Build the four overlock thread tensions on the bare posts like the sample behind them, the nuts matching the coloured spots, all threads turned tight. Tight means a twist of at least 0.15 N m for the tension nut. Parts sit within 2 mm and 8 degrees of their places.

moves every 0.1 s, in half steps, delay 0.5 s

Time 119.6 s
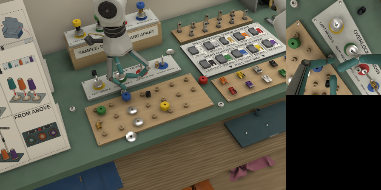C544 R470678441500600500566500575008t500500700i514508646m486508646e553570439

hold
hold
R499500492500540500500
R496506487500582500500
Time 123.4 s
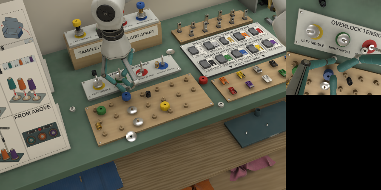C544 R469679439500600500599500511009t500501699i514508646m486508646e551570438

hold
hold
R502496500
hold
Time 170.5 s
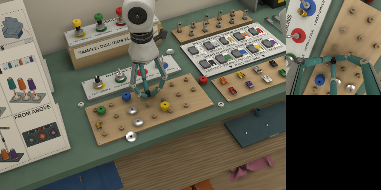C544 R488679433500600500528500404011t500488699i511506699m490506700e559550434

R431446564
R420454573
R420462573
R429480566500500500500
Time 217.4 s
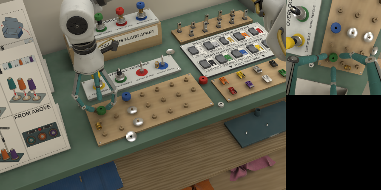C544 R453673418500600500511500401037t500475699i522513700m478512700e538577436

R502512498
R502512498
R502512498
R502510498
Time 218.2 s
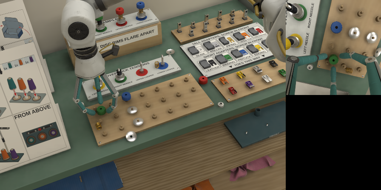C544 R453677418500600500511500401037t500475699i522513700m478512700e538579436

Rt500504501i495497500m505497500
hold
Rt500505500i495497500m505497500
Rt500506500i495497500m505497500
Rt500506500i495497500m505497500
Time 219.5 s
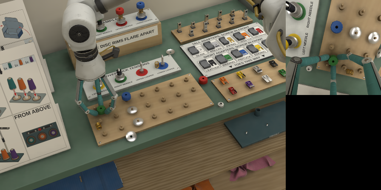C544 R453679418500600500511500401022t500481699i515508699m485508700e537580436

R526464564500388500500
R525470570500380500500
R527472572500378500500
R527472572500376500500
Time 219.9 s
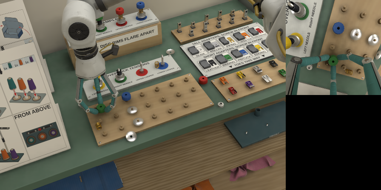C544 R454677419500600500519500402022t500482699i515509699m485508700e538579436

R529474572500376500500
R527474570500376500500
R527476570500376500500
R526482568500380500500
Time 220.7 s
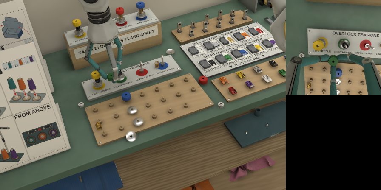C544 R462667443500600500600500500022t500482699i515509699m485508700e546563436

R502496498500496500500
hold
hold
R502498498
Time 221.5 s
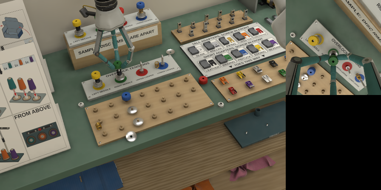C544 R465666454500600500581500559022t500482699i515509699m485508700e549562436

R504504499
R502502498
R502502498
hold
hold
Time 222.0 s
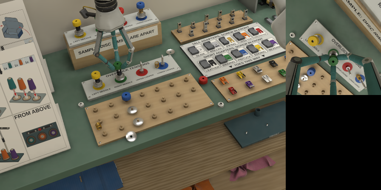C544 R465667454500600500581500559022t500482699i515509699m485508700e548563436

hold
R502496498500548502500t500509497i488492496m514493495e500510502
R502496498500594502500t500511497i486491495m516492494
R502496498500630502500m516491494
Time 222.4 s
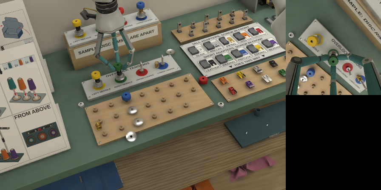C544 R465668454500600500581500559022t500482699i515509699m485508700e548563436

R500496498500640500500i485492495
R500496498500644500500m515490494
R502496498500646500500
R502496498502646500500i484492494
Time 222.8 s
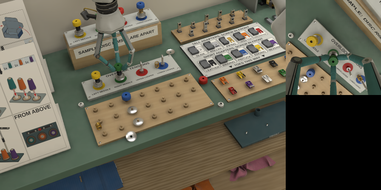C544 R465668454500600500584500554022t500482699i515508699m485509700e548563437

R502496498502646500500
R502496498500646500500
R502496498500646500500e486498496
R502496498500644500500
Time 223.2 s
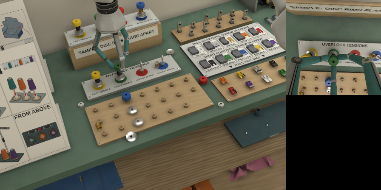C544 R465668454500600500598500479021t500483699i515508699m486509699e548561436

R502498498500644500500
R502496498500644500500
R502496498500646500500
R502498498500646500500i483493494m515489494
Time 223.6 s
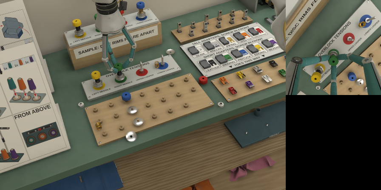C544 R465668454500600500547500412021t500483699i515509699m486509699e546558435

R502498498500646500500
R502496498500644500500
R502496498500636500500e477488489
R502496498500598500500
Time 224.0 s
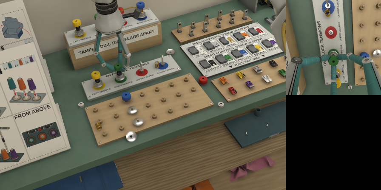C544 R465668454500600500465500406021t500483699i515508699m486509699e544555433

hold
hold
hold
hold
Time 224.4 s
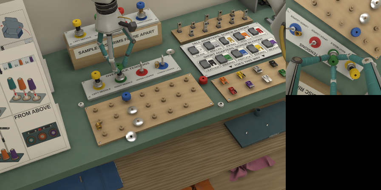C544 R465668454501600500406501466021t500483699i515509699m486508699e540550430

R502498498502500502500
hold
hold
R502496498500500500500
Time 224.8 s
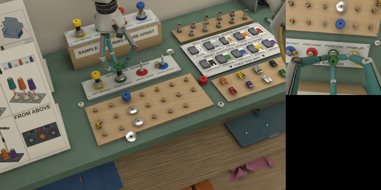C544 R465668454501600499400501508021t500482699i515509699m486508699e539548429

Rt500505498i492496497m508495497
R502496498500494500500t500499500i500500501m500500501
R502496496500468500500i501501500m499500500
R504496497500422500500t500499500i501501500m499501500
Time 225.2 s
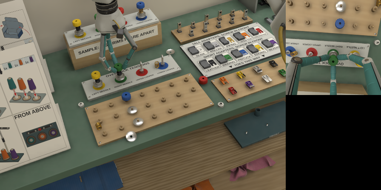C544 R465668454500600500400500508021t500482699i515509699m486508699e539547429

R502498498500384500500t500498500i502501499m499501499
R504498499500362500500t500498500m499502500
R502498498500354500500t500498500i502501500m498502500
R504496499500352500500i502501500m497502500
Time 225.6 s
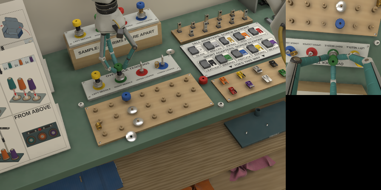C544 R465668454500600500400500506024t500481699i516509700m484509700e539547429

R502496498500352500500
R504496499502352500500
R502498498502352500500
R502498496502352500500
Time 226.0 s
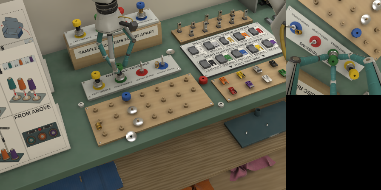C544 R465668454500600500417500443028t500478699i518510699m483510700e541551431

R502496498500352500500
R502496498500352500500
R504496499500352500500
R502498498500352500500
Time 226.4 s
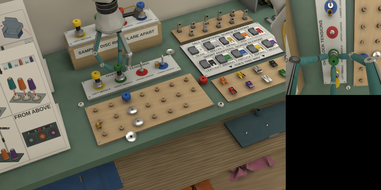C544 R465668454500600500491500400032t500478699i519511699m480512700e544555434

R502496498500354500500
R502498498500354500500
R502498498500352500500
R502496496500352500500
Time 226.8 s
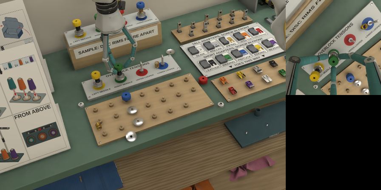C544 R465668454500600500570500429032t500478699i519511699m480512700e546559435

R502496498500352500500e503528506
R502496498500352502500
R504498499500352500500
R502496498500352500500
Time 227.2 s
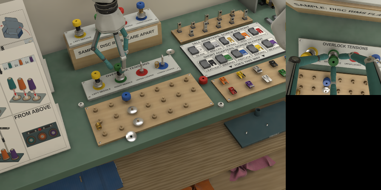C544 R465668454500600500600500508032t500478699i519511699m480512700e548562436

R502496496500352500500
R502496498500352500500
R502496498500352500500
R502498498500352500500
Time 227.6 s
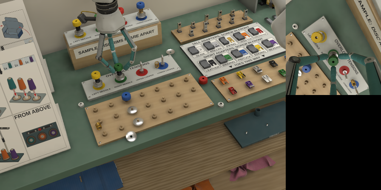C544 R465668454500600500558500581032t500478699i519511699m480512700e549564437

R502496498500378500500
R504498499500426500500
R504496499500468500500
hold
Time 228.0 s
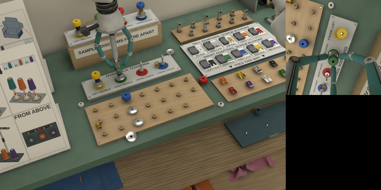C544 R465668454500600500475500597032t500478699i519511699m480512700e549566437

hold
hold
R502496498500504500500t500503500i498499500m503498500
R502498498500514500500t500505500i496498500m505497500
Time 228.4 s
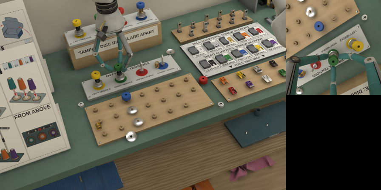C544 R465668454500600500422500563032t500478699i519511699m480512700e550567438

R502498498500554500500t500505500
R502498498500598500500t500505500i496498500m505497500e492510501
R502496498502630500500t500502499i498499499m502498499
R502498498502644500500t500506498i492496498m507495497
R502498498502648500500t500511496i487493495m513492495
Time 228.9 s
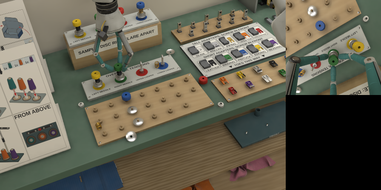C544 R465668454500600500422501562029t500479699i518511699m482511700e550567438

R502496498500648502500t500512496i485492495m514491495
R502496498500648502500t500512496i486493495
R502496498500648502500
R502496498500648500500
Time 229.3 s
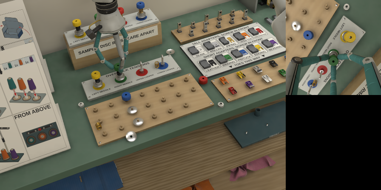C544 R465668454501600500467500594024t500482700i517509699m485509700e550567438

R502496498500646500500e492504499
R502496498500646500500
R502496498500648500500
R502496498500648500500
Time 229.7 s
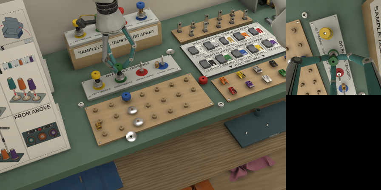C544 R465668454500600500551500586022t500483699i515509699m485509699e549565437

R502496498502648500500
R502496498502648500500
R502496498500648500500
R502496498500648500500
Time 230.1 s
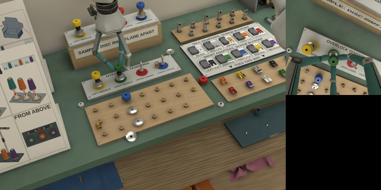C544 R465668454500600500599500517022t500483699i515509699m485509699e548563437

R502496498500648500500e488498497
R502496498500648500500t500510497i487492495m514490494
R502496498500646500500
R502496498500646500500
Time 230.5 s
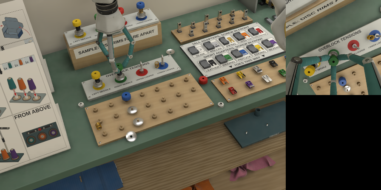C544 R465668454500600500576500435022t500483699i515509699m485509699e547560436

R502496498500648500500
R502496498500648500500
R502496498500648500500
R502496496500648500500
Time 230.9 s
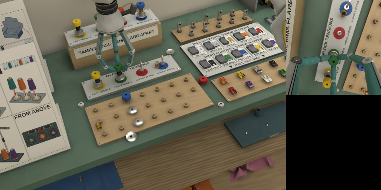C544 R465668454500600500500500400022t500483699i515509699m485509699e546558434

R502496496502640500500e479486489
R502496496502598500500
R502496498500552500500
hold
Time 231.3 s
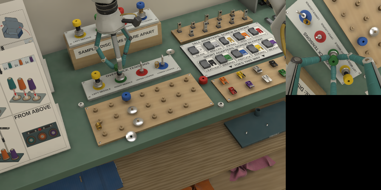C544 R465668454500600500423500436022t500483699i516509699m486509699e543553432

hold
R502496496
hold
R502496496500498502500t500506499i493496498m507496498
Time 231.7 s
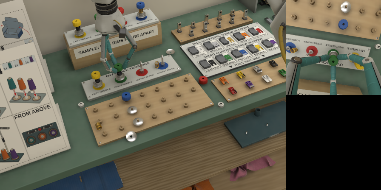C544 R465668454501600500400501502022t500482699i515509699m485508699e540549430

R502496496500494502500t500499500i501500500m501500500
R502496498500468500500m499501500
R502496498500422500500t500499500i502501500m499501500
R502496498500382500500t500498500i502501500m499501500
R504498499500362502500m499501500
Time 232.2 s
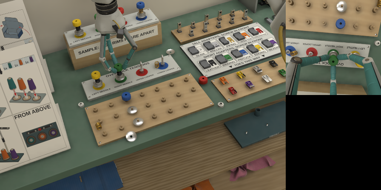C544 R465668454501600500400501507022t500482699i515509699m485508699e539549430

R504496499502356500500
R504498499502354500500i501501500m498501500
R502496498502352500500t500499500m498501500
R502496498500352500500i501501500
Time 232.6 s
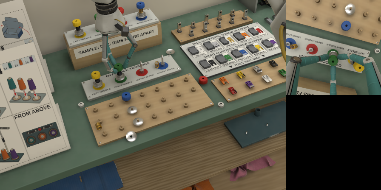C544 R465668454500600500402500480026t500480699i517509699m483509700e540550430

R502498498500352500500
R502498498500352500500
R502498498500352500500
R502496498500352500500
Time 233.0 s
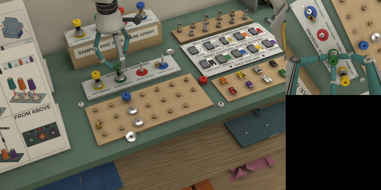C544 R465668454500600500450500413030t500479699i519510699m482510700e544554433

R502496498500352500500
R502496498500352500500
R502496496500352500500
R504498499500352500500
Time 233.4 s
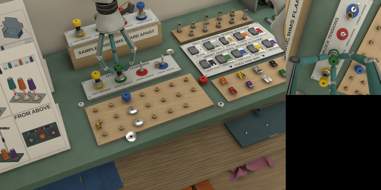C544 R465668454500600500535500406032t500478699i519511699m481511700e546558435

R504496499500352502500
R502496498500352502500
R502496498500352502500
R502498496500352500500e501528506
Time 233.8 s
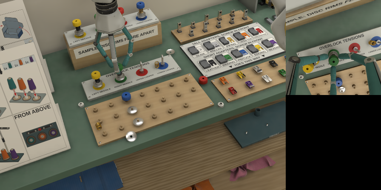C544 R465668454500600500594499467032t500478699i519511699m481511700e547561436

R502498498500352500500
R502496498500352500500
R502496498500352500500
R502496498500352500500
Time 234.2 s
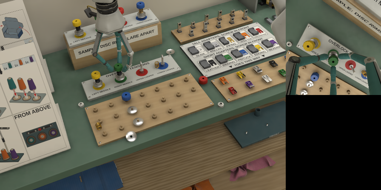C544 R465668454500600500586500551032t500478699i519511699m481511700e548563436

R502496498500352500500
R502496498500352500500
R502496498500378500500
R504498499500424500500
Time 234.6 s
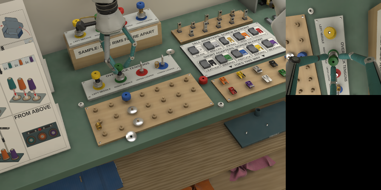C544 R465668454500600500516500599032t500478699i519511699m481511700e549566437

hold
hold
hold
hold
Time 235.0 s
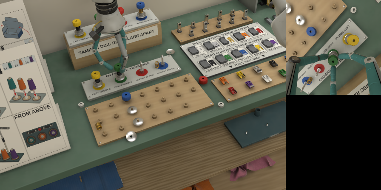C544 R465668454500600500435500576032t500478699i519511699m481511700e550567438

R502496498500504502500t500502500i498499500m503499500
R502496498500516502500t500505500i496498500m505498500
R502496498500556500500m505497500
R502496496500600500500t500500501i496498500m504497500
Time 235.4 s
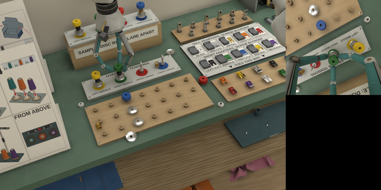C544 R465668454500600500419500559032t500478699i519511699m481511700e550567438

R501496496500630500500t500502499i497499499m503498499e494506499
R502498496500642500500t500507498i493496498m508495497
R502498496500646500500t500512496i488494496m513491495
R502496498500648500500t500512496i487493495m514489494
R502496498500648500500i487493495
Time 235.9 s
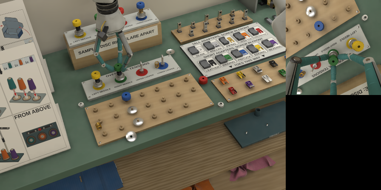C544 R465668454500600500426500568025t500481700i517510699m484510700e550567438

R502496498502648500500m514488494
R502496498502648500500e492502499
R502496498500648500500
R502496498500648500500
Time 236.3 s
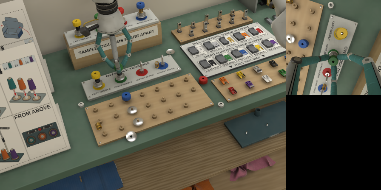C544 R465668454500600500497500600022t500482699i515509699m486510700e549566437

R502496498500648500500
R502496498502648500500
R502496498502650500500
R502496498502648500500
